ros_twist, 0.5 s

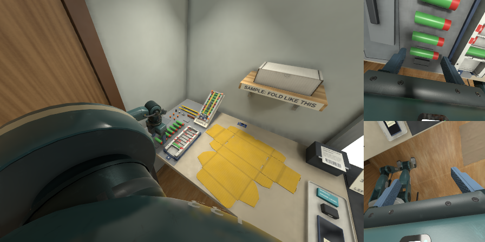R 284 -395 366, 0 0 -100, 0 -100 0, 110. L 305 490 40, 1 0 -100, 16 -99 0, 76. Base. Head 47 41. Camera 87 61 577, 51 55 -66, 73 -68 0

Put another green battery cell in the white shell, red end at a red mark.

right_twist: {linear: {x: 0.000, y: 0.000, z: 0.000}, angular: {x: 0.00, y: 0.00, z: 0.00}}
right_gripper: {position: 0.110}
left_twist: {linear: {x: -0.001, y: -0.002, z: -0.012}, angular: {x: 0.00, y: 0.00, z: -0.01}}
left_gripper: {position: 0.057}
cmd_vel: {linear: {x: 0.000, y: 0.000}, angular: {z: 0.000}}
head: {pan: 0.00, tilt: 0.00}
